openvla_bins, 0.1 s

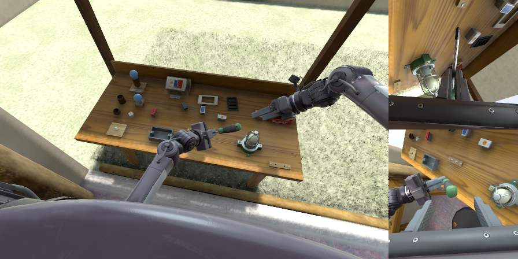R 254 -51 693, -65 28 70, 74 6 67, 70. L 86 15 818, 59 -13 80, -23 -97 1, 5. Base. Head 11 57. Camera 840, 0 -54 -84

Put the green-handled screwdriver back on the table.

138 130 126 128 128 128 185 122 134 130 124 118 138 0 128 128 128 128 128
